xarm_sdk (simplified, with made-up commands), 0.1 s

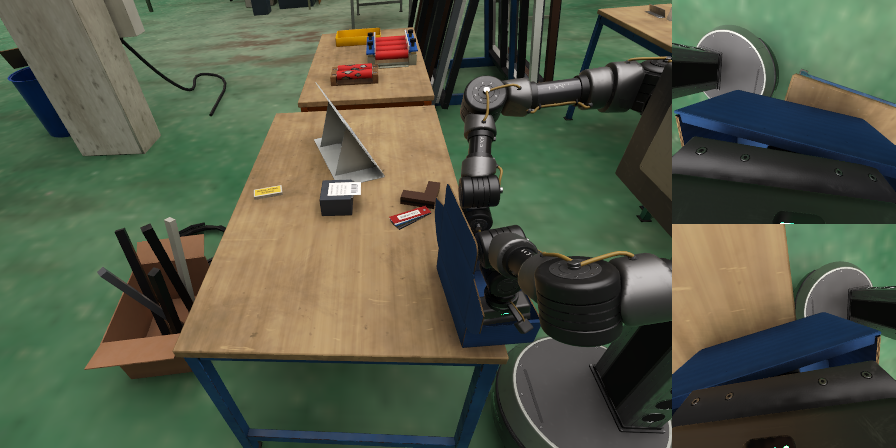R 433 -114 800, -16 -9 -98, -98 -6 17, 0. L 418 111 799, -17 6 -98, 98 6 -17, 0. Base. Camera 713 655 1633, 11 -75 -65, -99 -7 -9
right.set_servo_cartesian([432.8, -114.3, 799.6, 170.3, -4.3, -85.6])
right.set_gripper_position(0)
left.set_servo_cartesian([418.1, 110.5, 799.1, -170.1, -3.8, 93.0])
left.set_gripper_position(0)
base.move(0.0, 0.0, 0.0)

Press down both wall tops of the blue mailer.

right.set_servo_cartesian([432.5, -111.1, 797.9, 167.5, -4.8, -83.8])
right.set_gripper_position(309)
left.set_servo_cartesian([413.4, 108.9, 796.4, -167.4, -4.8, 93.9])
left.set_gripper_position(309)
